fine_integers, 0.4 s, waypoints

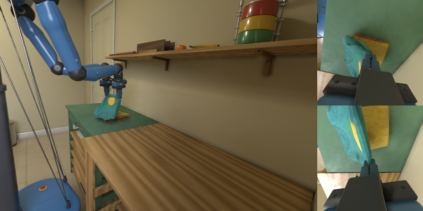R 553 -141 195, 9 1 -100, 99 9 9, 7. L 539 11 196, 9 1 -100, 99 8 9, 7. Base. Camera -155 -1105 397, 77 61 -21, 63 -77 8
55299,-14107,19547,20795,22707,986,657,53916,1095,19609,20882,22676,1022,680,0,0,0

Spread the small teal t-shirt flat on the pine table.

52160,-14383,22872,20616,22538,1441,544,50829,843,22918,20583,22498,1495,523,-9,-15,-1
